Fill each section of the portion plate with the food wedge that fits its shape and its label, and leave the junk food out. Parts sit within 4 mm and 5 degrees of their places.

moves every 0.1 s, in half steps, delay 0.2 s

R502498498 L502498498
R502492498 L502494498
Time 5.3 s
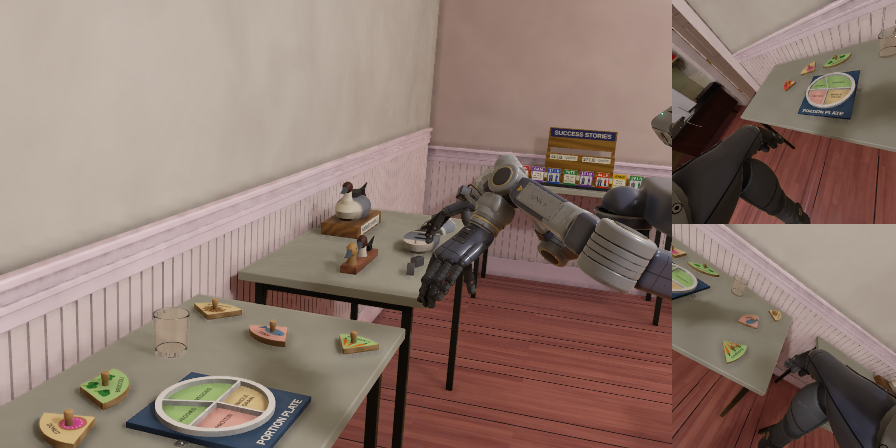C513 R581612700492600495407494537096t515488623i521606624m504606625r487607622l472604602e660615723 L560606578500600508586496550096t515512623i521394624m504394625r487393622l472396602e612567515

R503478496e498480500 L503480496e500482500
R503462496e498464500 L503464496e500464500
R503452496e498456500 L504452499e500458502
R502450498e496454501 L504450499e500458502
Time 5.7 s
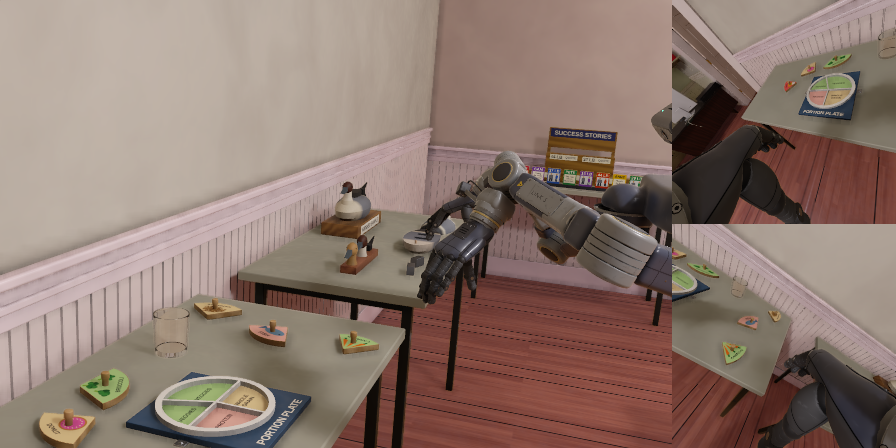C513 R581608700492600495407494537096t515488623i521606624m504606625r487607622l472604602e660613723 L560603578500600508586496550096t515512623i521394624m504394625r487393622l472396602e612565515

R502454498e496456501 L502454498e500458502
R502464498e500464498 L502464498e498464500
R502480498e503478496 L502480498e498474498
R503494496
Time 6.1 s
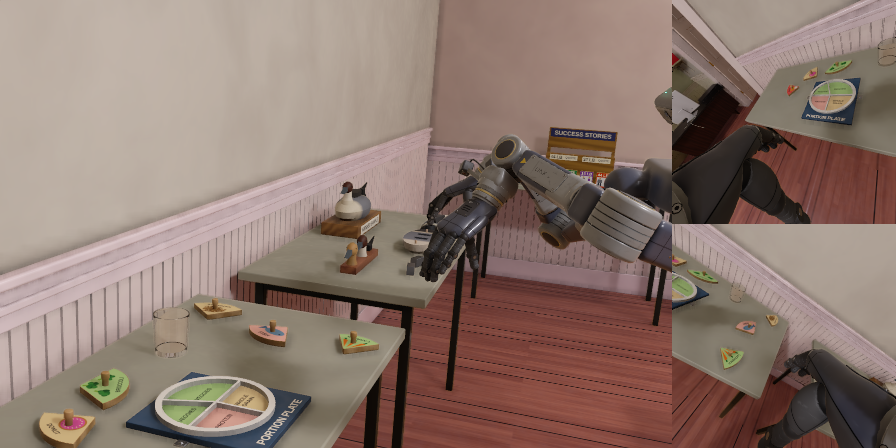C513 R581598700492600495407494537096t515488623i521606624m504606625r487607622l472604602e659602723 L560592578500600508586496550096t515512623i521394624m504394625r487393622l472396602e612556515

hold
hold
R502496498
L503498496
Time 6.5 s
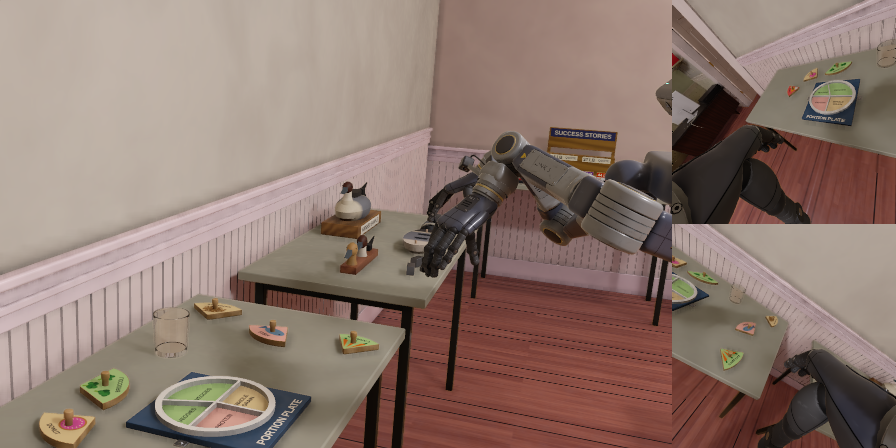C513 R581597700492600495407494537096t515488623i521606624m504606625r487607622l472604602e660600723 L560591578500600508586496550096t515512623i521394624m504394625r487393622l472396602e612552515

Le496510501
Le487530504
Le485540505
hold
hold
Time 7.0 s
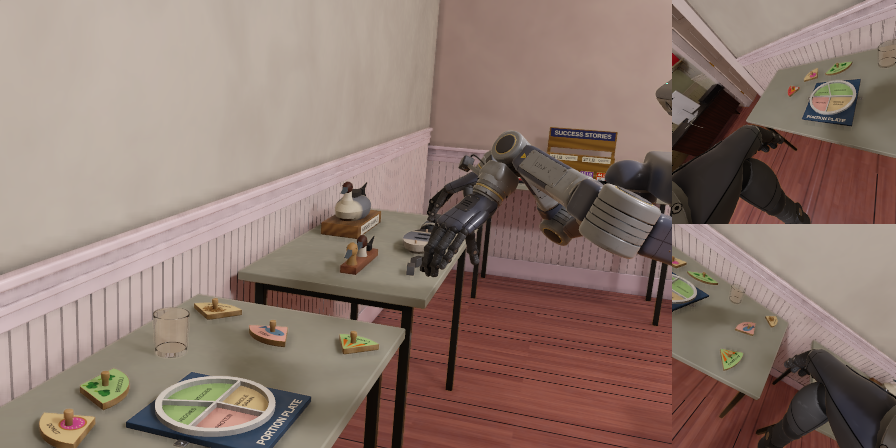C513 R581597700492600495407494537096t515488623i521606624m504606625r487607622l472604602e660600723 L560591578500600508586496550096t515512623i521394624m504394625r487393622l472396602e611555515

hold
hold
B501500499
B505500498
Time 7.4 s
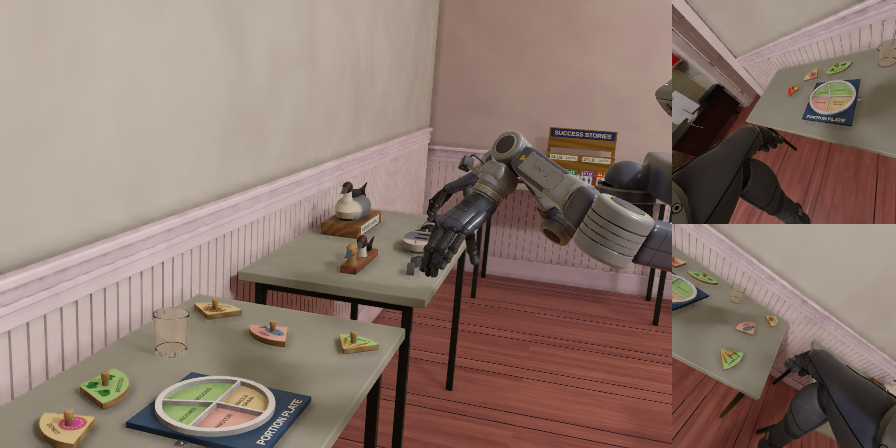C513 R581597700492600495407494537096t515488623i521606624m504606625r487607622l472604602e660600723 L560591578500600508586496550096t515512623i521394624m504394625r487393622l472396602e610558515

B511500495
B518500492
B525500489
B530499487
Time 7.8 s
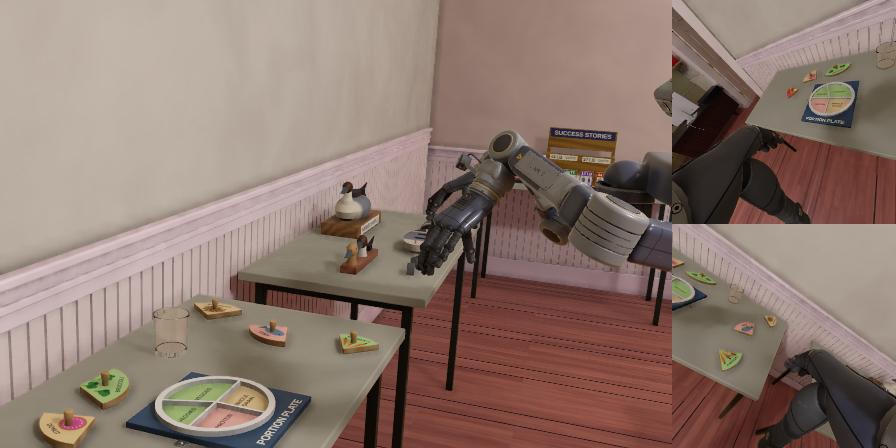C513 R580596701492599495408494538096t515488623i521606624m504606625r487607622l472604602e658600723 L557591579499600508587497549096t515512623i521394624m504394625r487393622l472396602e607558516

B535499485
B539499483
B544500481
B547499479
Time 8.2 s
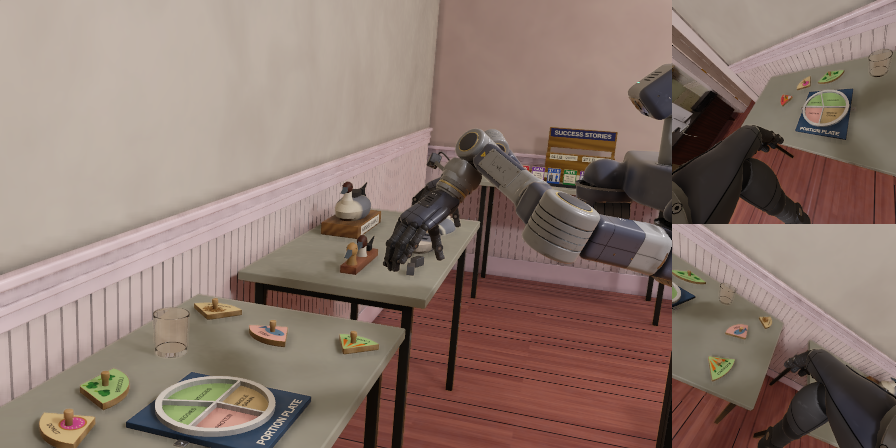C513 R569597706492600495409494542096t515488623i521606624m504606625r487607622l472604602e650600724 L541591585500600508589496546096t515512623i521394624m504394625r487393622l472396602e591558519

B551499478
B553499477
B555499476
B556498475
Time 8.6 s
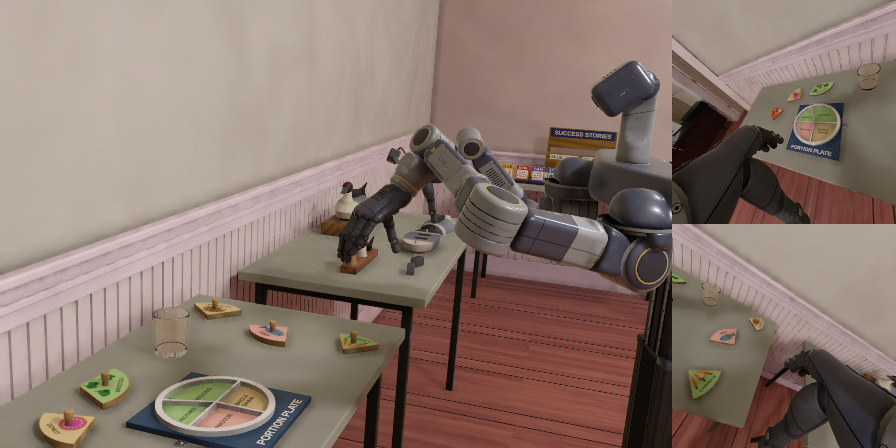C513 R555596713491600496413494548096t515488623i521606624m504606625r487607622l472604602e637600726 L519591594501600508592496540096t515512623i521394624m504394625r487393622l472396602e565558526

B556498475
B556499475
B555499476
B553499477
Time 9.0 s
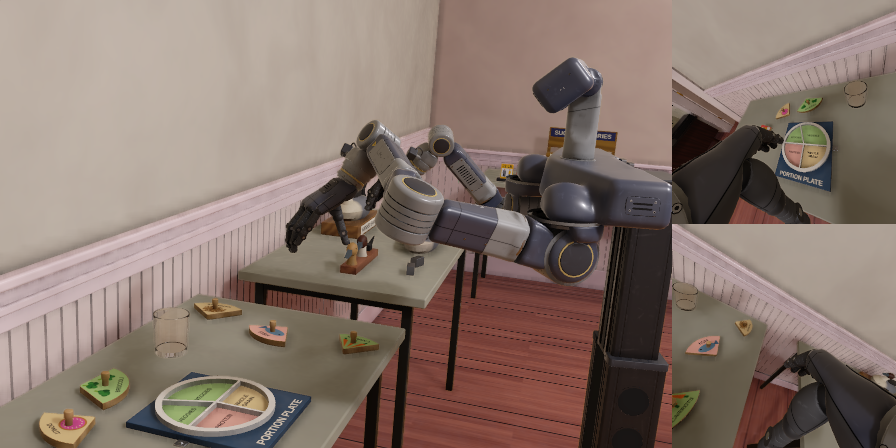C513 R539597724491600496417494555096t515488623i521606624m504606625r487607622l472604602e622600730 L494591608501600508595496532096t515512623i521394624m504394625r487393622l472396602e534558535

B550499478
B547499479
B544499480
B540499482
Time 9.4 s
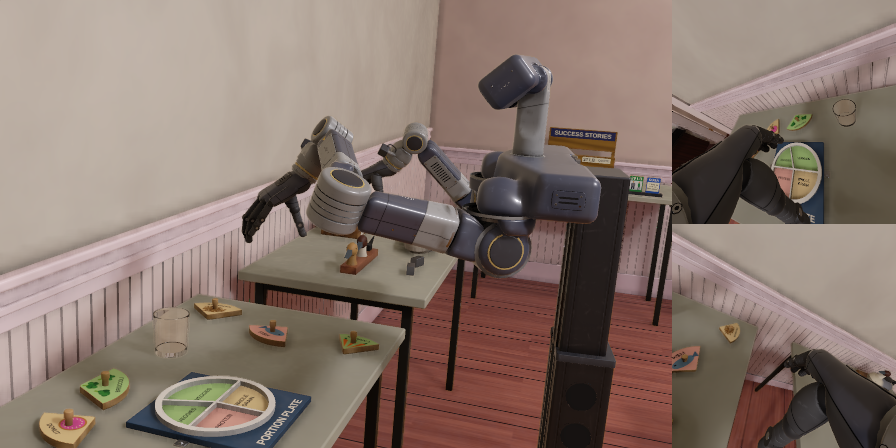C513 R524597734491600497421495561096t515488623i521606624m504606625r487607622l472604602e608600735 L471591622502600508597496526096t515512623i521394624m504394625r487393622l472396602e506558547

B535499485
B529500487
B524500489
B518500492
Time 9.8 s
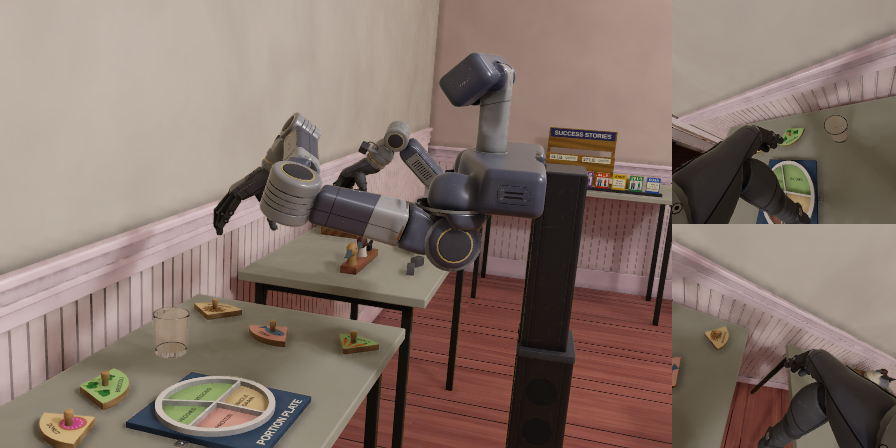C513 R514597743491600497424495565096t515488623i521606624m504606625r487607622l472604602e598600739 L455591633502600507598496520096t515512623i521394624m504394625r487393622l472396602e485558557

B512500495
hold
hold
hold
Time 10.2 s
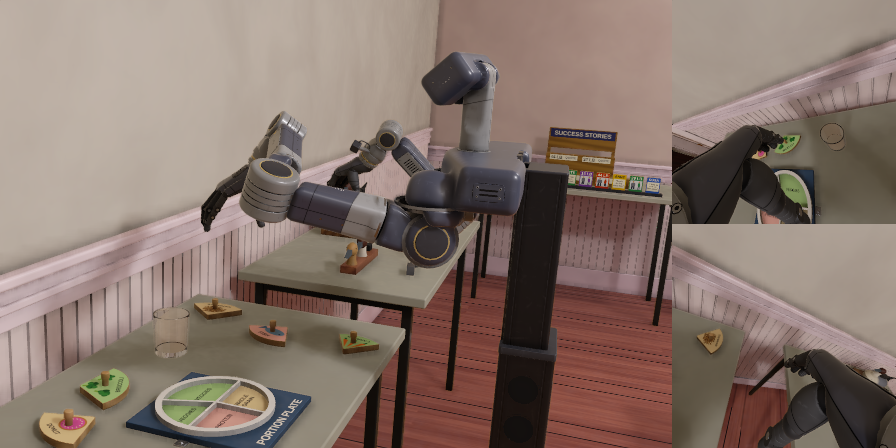C513 R511597746491600498425495566096t515488623i521606624m504606625r487607622l472604602e593600741 L449591638503600507598496518096t515512623i521394624m504394625r487393622l472396602e476558562

hold
hold
hold
hold
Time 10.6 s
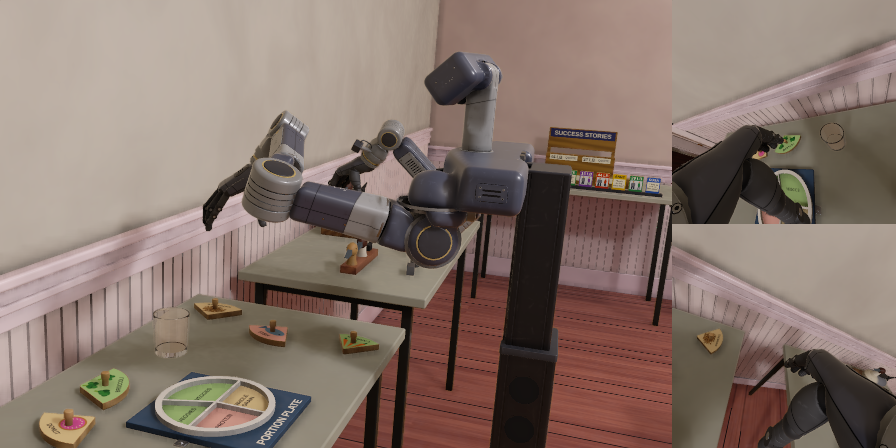C513 R511596746490600498425494566096t515488623i521606624m504606625r487607622l472604602e593600741 L450591638502600508598496518096t515512623i521394624m504394625r487393622l472396602e476558562

hold
hold
hold
hold
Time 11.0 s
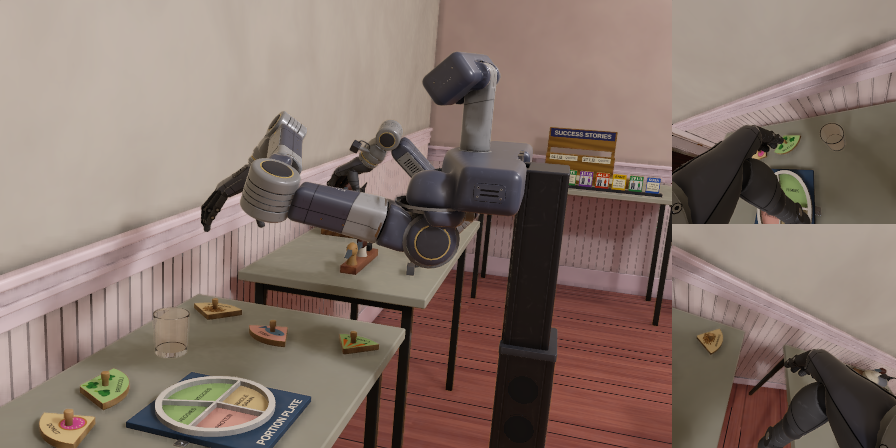C513 R511597746491600498425495566096t515488623i521606624m504606625r487607622l472604602e592600741 L449591638503600507598496518096t515512623i521394624m504394625r487393622l472396602e475558562

hold
Ri501500500r500487501l500497502
Ri502500500m501500500r500460494l502476507
Ri502500500m502500500r502440468l506444494
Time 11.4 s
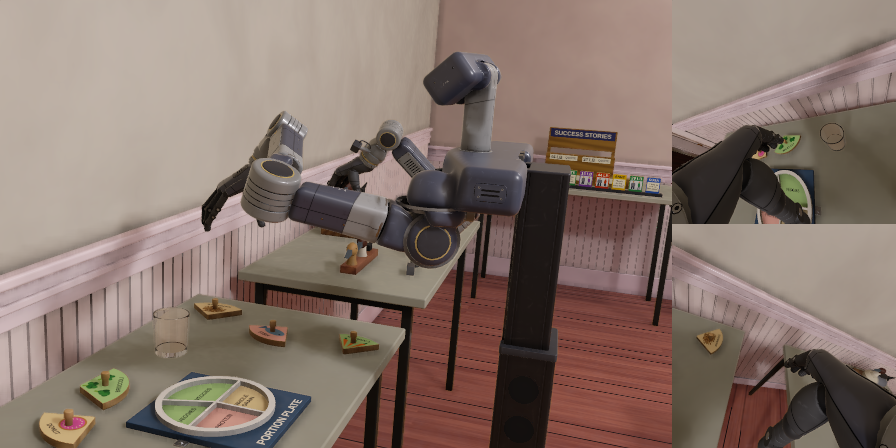C513 R511597746490600498425494566096t515488623i521606624m504606625r487606622l472604602e592600741 L449591638502600507598496518096t515512623i521394624m504394625r487393622l472396602e475558562

Rm502500500r503451451l507440465
Rr503478455l504465454
Rl501493468
Rl500501487
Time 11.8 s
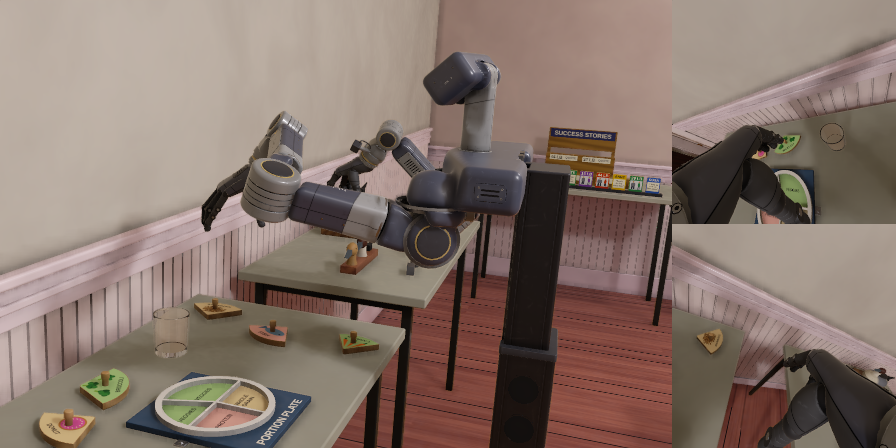C513 R511597746490600498425494566096t515488623i523605624m506606625r490541581l479539583e592600741 L449591638502600508598496518096t515512623i521394624m504394625r487393622l472396602e475558562

Rt500501501i500497501m500498500r500500497l501501495
R499502494500502502500t500510501i500487501m500490500 L500496490502500500500
R496508489498504502500t500513501i500486501m500488500 L498490477504498501500
R488518479495508505500t500515501i501489500m500488500 L494482456510498502500
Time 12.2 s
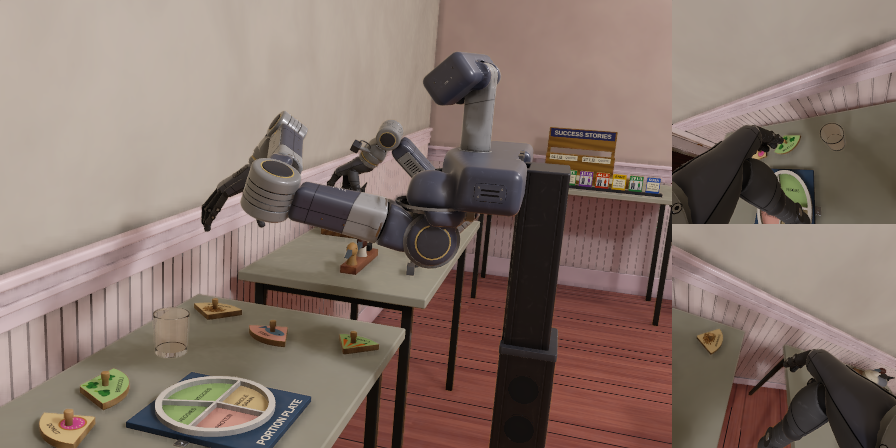C513 R511597746490599498426494567096t515489623i523603625m506605625r490540566l479539560e592600741 L449591638502600508598496518096t515512623i521394624m504394625r487393622l472396602e475558562

R481530470490512508500t500513500i501490500m500488500 L490472435513496505500
R474540456490516508500t500513500i500489500m500488500 L491464417517494505500e522506415
R467550447490518510500t500513500i500489500m500488500 L493458405519494508500e530514406
R462558442488518510500t500510500i500490500m500488500 L496456402521494508500e533530409
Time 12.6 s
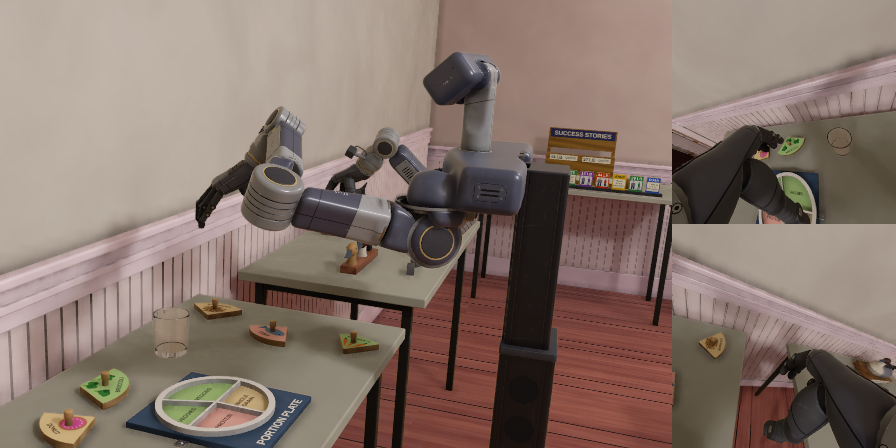C513 R507602741486599493431495572065t515507624i524586626m506588625r490540566l479539560e591604740 L447586628500599516598497520096t515512623i521394624m504394625r487393622l472396602e477559552

R460564442488518510500i500497499m500497499l500500499 L499456404521492508500
R458570441490518512500t500498500i500498500m500499500 L504460413513490506500e532528437
R460574442492516513500t500502500i500497500m500498500 L506464426506488503500e521518465
R460576442492516513500t501519496i499489498m500489498r500501498l500500499 L506474448502488500500e509514483
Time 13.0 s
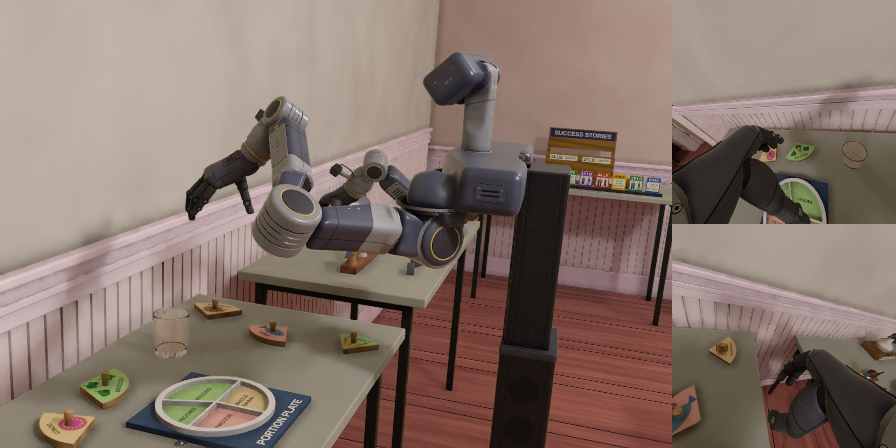C513 R498616729476596487442497582043t515519624i524576625m506577625r490540566l479539559e585614736 L446576607492595530597500526096t515512623i521394624m504394625r487393622l472396602e485564531

R460578442492518513500t500502500i500499500m500497500r500501500l500500501 L506484469500490500500
R460580442492518513500r500500501l500500501e485554450 L505490485
R460578442491518515500e487550449
R460574442493518515500e485548448
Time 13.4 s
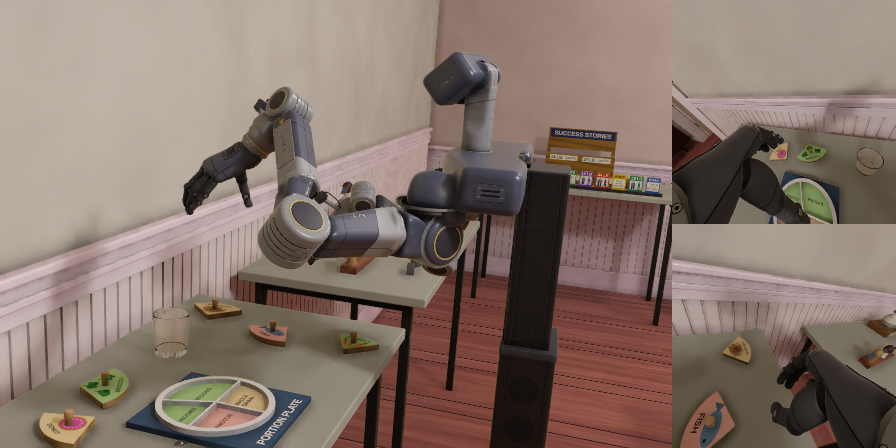C513 R488633715465592484454498589031t515525624i524571625m506572625r490541565l479539559e580627727 L447571597489594531594500534096t515512623i521394624m504394625r487393622l472396602e488567526

R460570442494518513500t500499500e481542448 L502500498
R463564446493518515500e483536448
R468558453493518515500
R476550463495514513500
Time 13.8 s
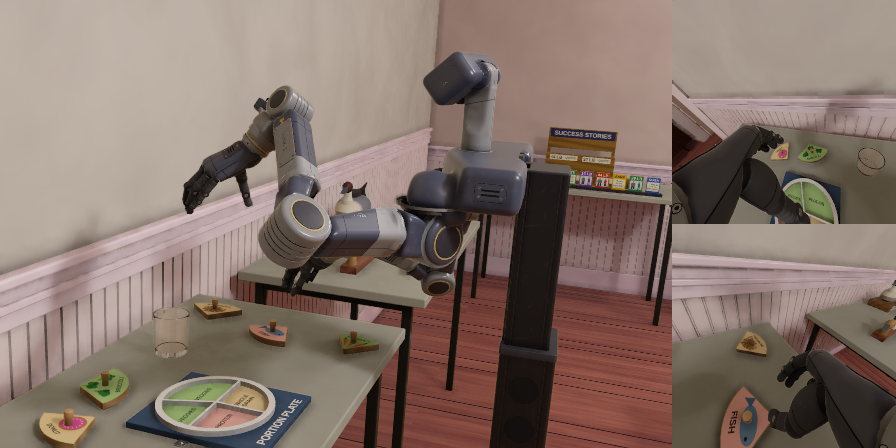C513 R478650702454587484467499594039t515520624i524574625m506574625r490540566l479539560e577638715 L447571596489594531594500534096t515512623i521394624m504394625r487393622l472396602e488567525

R485542473498512512500 L504498501
R491530482497508508500
R498518491497504504500
R500508500
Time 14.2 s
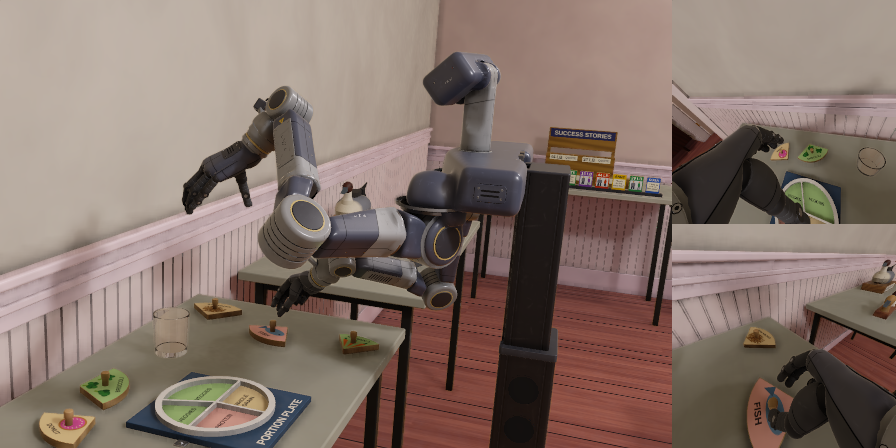C513 R472661694444582487477500597039t515520624i524574625m506574625r490540566l479539560e576644705 L447571596489594531594500534096t515512623i521394624m504394625r487393622l472396602e488567525

R502502502
hold
hold
hold
hold
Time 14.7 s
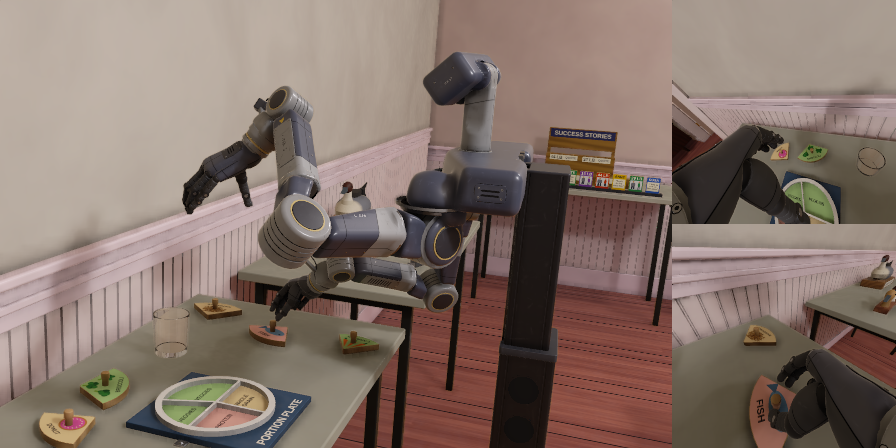C513 R472662694443581487478500598039t515520624i524574625m506574625r490540566l479539560e576645703 L447571596489594531594500534096t515512623i521394624m504394625r487393622l472396602e488567525

hold
R504498501 L504498501
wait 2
R498506500t500502500i500498500m500499500e493496507 L504498499
R494514499t500505500i500495500m500495500
R494520499t500505500i500495500
R496524501t500505500i500495500m500495500
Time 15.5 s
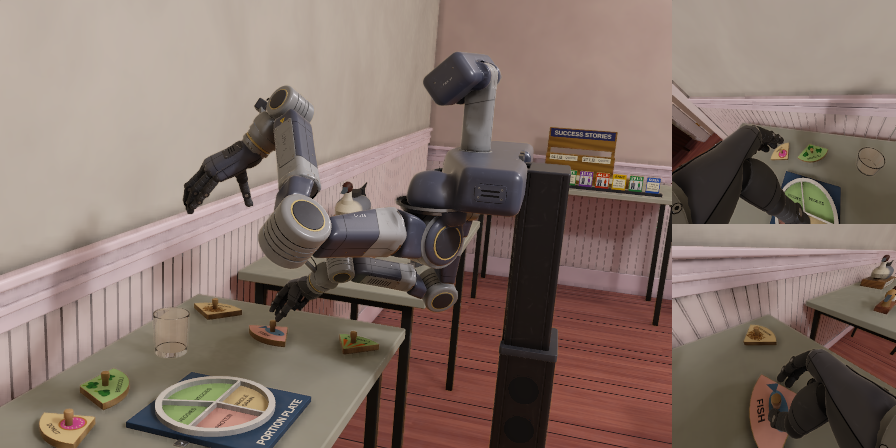C513 R471663694443581487478500598037t515521624i524573625m506573625r490540566l479539560e576644704 L447571596489594531594500534096t515512623i521394624m504394625r487393622l472396602e488567525

R498522502t500504500i500495500m500495500
R500518500t500504500i500494500m500495500 L504498501
R500512500t500504500i500494500m500495500
R502506500t500504500i500494500m500495500
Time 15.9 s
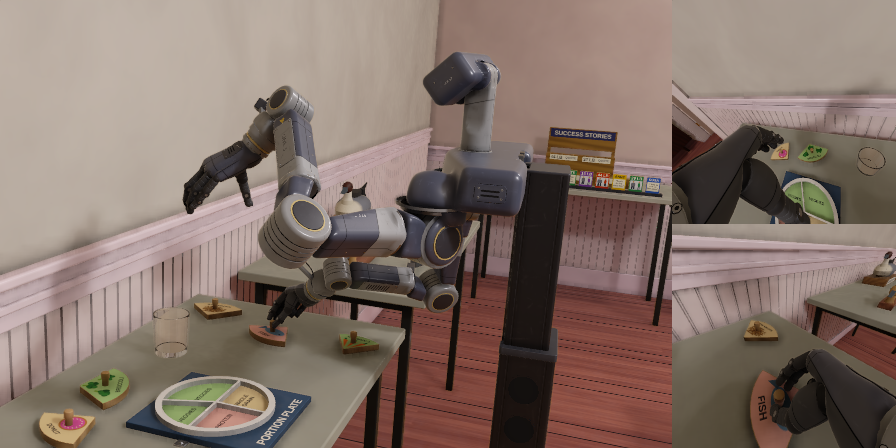C513 R470668694443581487478500598024t515527624i524566626m506566625r490540566l479539560e576645703 L447571596489594531594500534096t515512623i521394624m504394625r487393622l472396602e488567525

Rt500504500i500494500m500495500
Rt500504500i500494500m500495500
Rt499500500i500499500m500495500
Rm500495500
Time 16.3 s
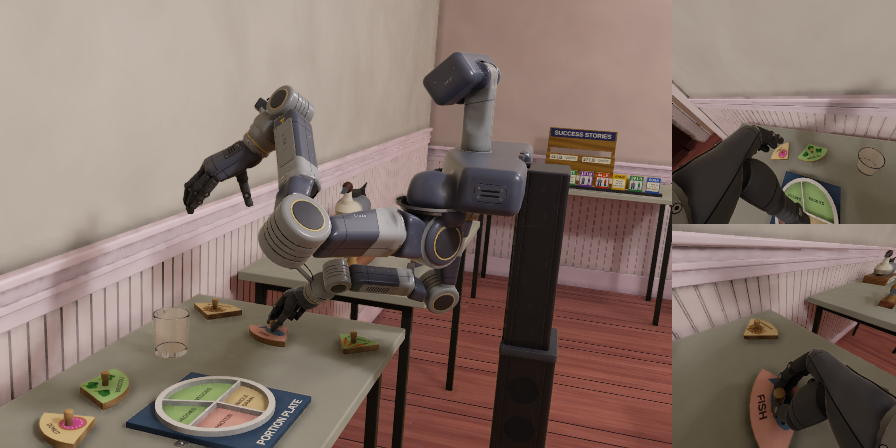C513 R470670694443581487478500598014t515531625i524559626m506560625r490540566l479539560e576645702 L447571596489594531594500534096t515512623i521394624m504394625r487393622l472396602e488567525

Rt500502500i499498499m500499500
Rt501508498i499494499m500499499r500500499l500500499
Rt501511497i499493498m500498498r500500497l500500497
Rt501511497m500497498l501500497
Rt501511497i499493498m500496498r500500497
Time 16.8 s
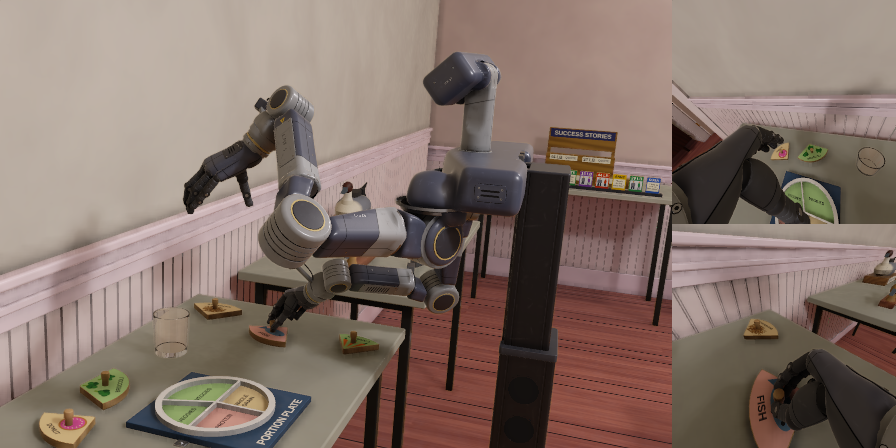C513 R470669694443581487478500598012t515530625i524558626m506557626r490540566l479539560e576645702 L447571596489594531594500534096t515512623i521394624m504394625r487393622l472396602e488567525

Rr500500497l501501497
R502494500t501511497
R502488500i498493497r500500497l500500498
R502474500t501512497r500500497l500500498
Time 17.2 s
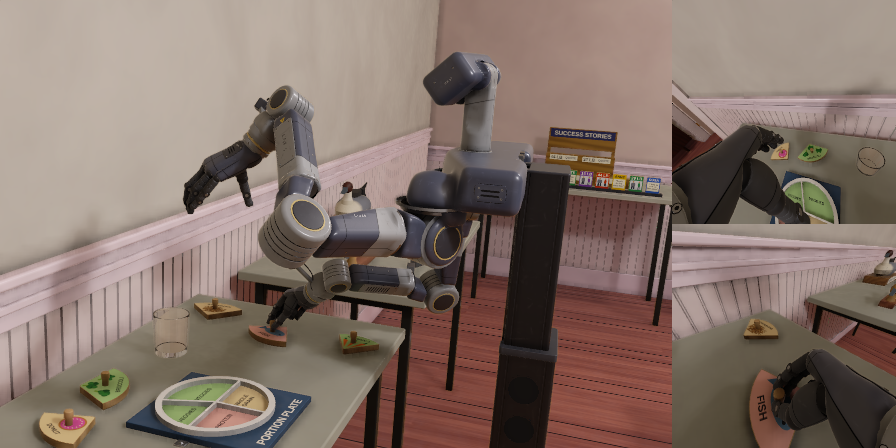C513 R470669694443581487478500598011t515532624i525557626m506557625r491540561l479540555e576645702 L447571596489594531594500534096t515512623i521394624m504394625r487393622l472396602e488567525

R504460501t502512497m500496498l500500498e481492513
R504452501r499501498l500501498e476490518
R502452500t503513496i498493498m500495498e475490514
R502464498500500500500r500501499l500501499
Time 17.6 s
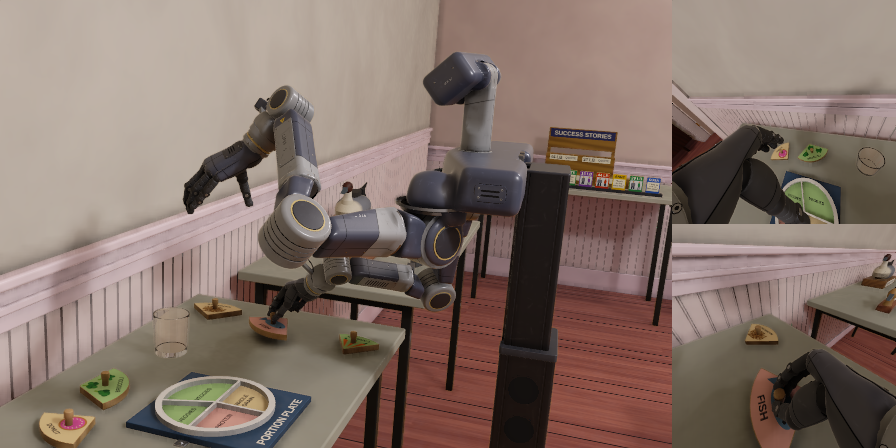C513 R470663694443581487478500598010t514532625i524557626m506557625r491540558l479540553e574644704 L447571596489594531594500534096t515512623i521394624m504394625r487393622l472396602e488567525

R502478500r500501499l500501499
R502490500i498491497m499495498
R502496500
Rt502513496r500501499
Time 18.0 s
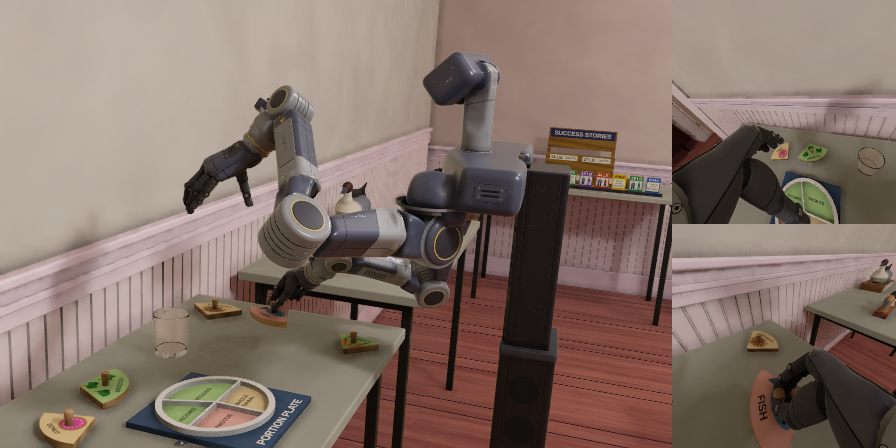C513 R470656694443581487478500598010t515532624i524558626m507557625r490541557l478541551e571643706 L447571596489594531594500534096t515512623i521394624m504394625r487393622l472396602e488567525

Rt502514496
R502498498r500502499
R501500494500496500500
R501500486500492500500
R499500473500486500500
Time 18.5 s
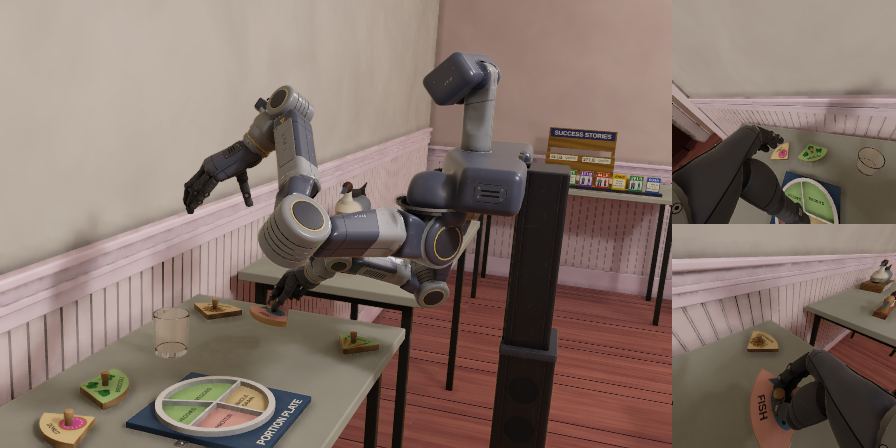C513 R469656694443581487478500597010t515532624i524557626m506557625r490543556l478542551e571643706 L447571596489594531594500534096t515512623i521394624m504394625r487393622l472396602e488567525

R496500458500480500500
R494500442500476500500e491496506
R493502428500474502500e483494505
R489502417500472502500e474496499
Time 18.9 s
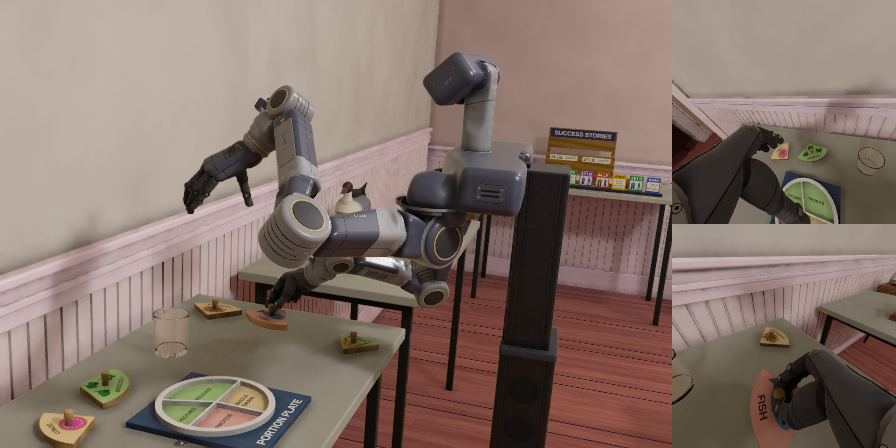C513 R469656686446582480466500594010t515532624i524557626m506557625r490543556l478542551e571643706 L447571596489594531594500534096t515512623i521394624m504394625r487393622l472396602e488567525

R489502406498472500500e463496493
R488502400498474500500e453496489
R488502398500474502500e449494489
R488502398500474502500e448490486
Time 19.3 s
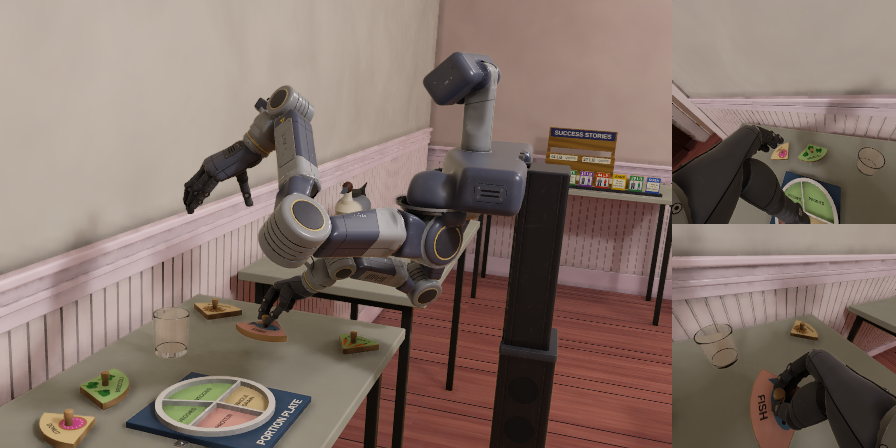C513 R466657666451581469447501585010t515532624i524557626m506557625r490543556l478542551e565642706 L447571596489594531594500534096t515512623i521394624m504394625r487393622l472396602e488567525

R488502398498474500500e444488484
R488502400498474500500e443486479
R488502400498472500500e443484477
R488502400498472502500e442482473
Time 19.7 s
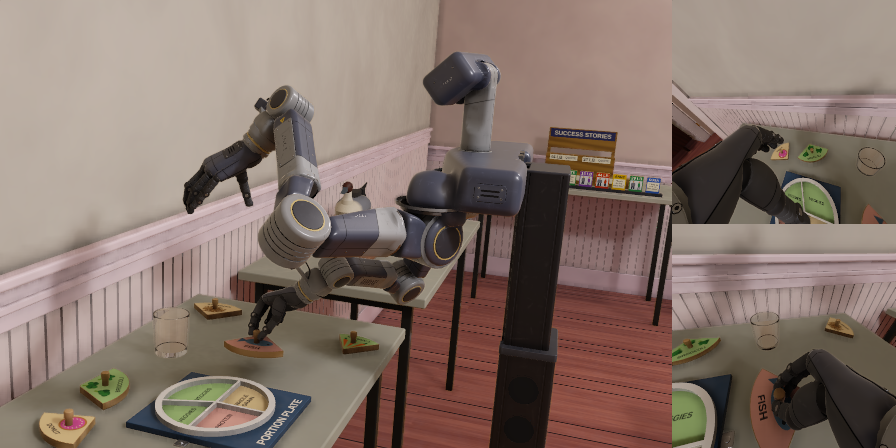C513 R463658642458581459431501572010t515532624i524557626m506557625r490543556l478542551e553640702 L447571596489594531594500534096t515512623i521394624m504394625r487393622l472396602e488567525

R488502400500474502500e441480469
R486502400500474500500e442476463
R486502398498474500500e445474459
R488502400498474502500e447472458
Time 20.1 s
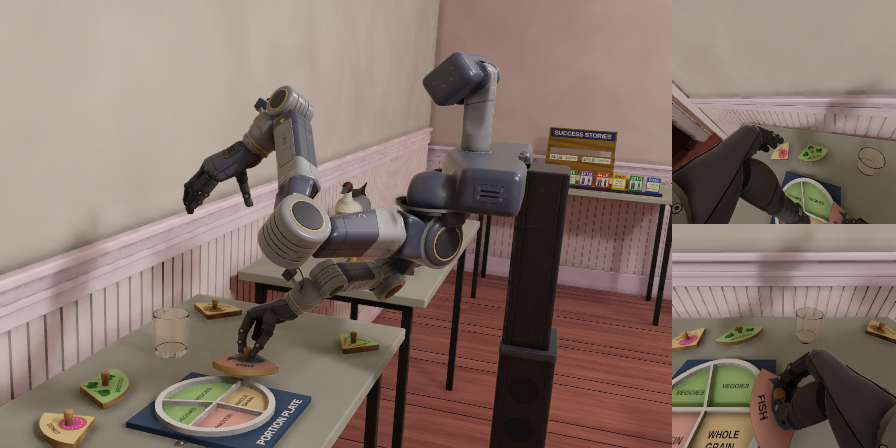C513 R460659619468581451417501556010t515532624i524557626m506557625r490543556l478542551e540636696 L447571596489594531594500534096t515512623i521394624m504394625r487393622l472396602e488567525

R488500402498474502500e452472454
R487500406498472500500e456470451
R488502410500472500500e460470452
R490500425500474502500e467472459
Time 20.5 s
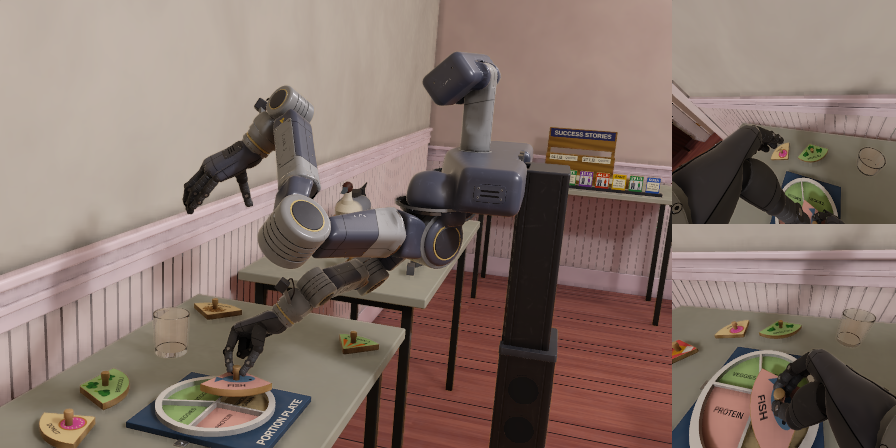C513 R457659596479581445408502538010t515532624i524557626m506557625r490543556l478542551e527630686 L447571596489594531594500534096t515512623i521394624m504394625r487393622l472396602e488567525

R493500440498474500500
R494500458498478500500
R495500473500484502500
R499498486500490502500
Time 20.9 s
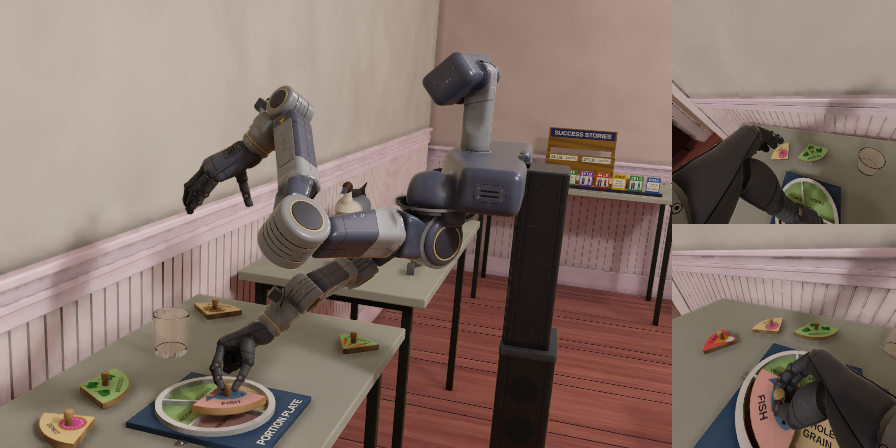C513 R455660579491580441402502519010t515532624i524557626m506557625r490543556l478542551e520624677 L447571596489594531594500534096t515512623i521394624m504394625r487393622l472396602e488567525

R501500494
Ri498490496
hold
R504498503
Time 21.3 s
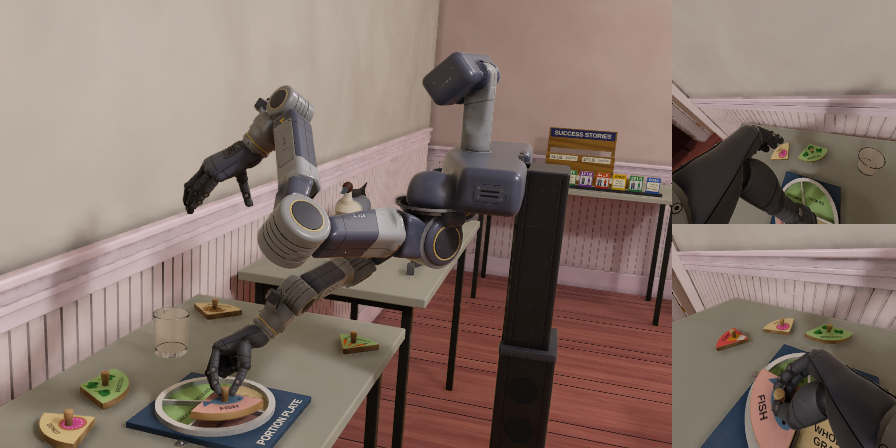C513 R455660576494580441401502513010t515532624i524557626m506557625r490543556l478542551e518622674 L447571596489594531594500534096t515512623i521394624m504394625r487393622l472396602e488567525

hold
hold
hold
R502504502501498496500
R502508500503498492500
